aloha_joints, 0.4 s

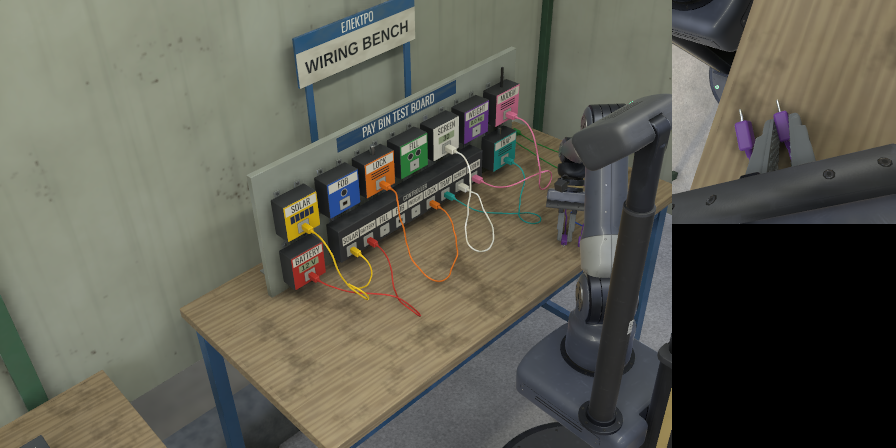R joints 43 36 89 7 85 -169, 328 -213 15, -28 41 -87, 83 56 0, 14. Torso joints 405. Base. Camera -602 1150 1242, 67 -46 -58, -62 -78 -8
[0.747, 0.625, 1.545, 0.115, 1.481, -2.958, 0.12, 0.405, 0.000, 0.000, 0.000]

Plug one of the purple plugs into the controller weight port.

[0.746, 0.555, 1.534, 0.146, 1.552, -2.906, 0.00, 0.405, 0.000, 0.000, 0.000]
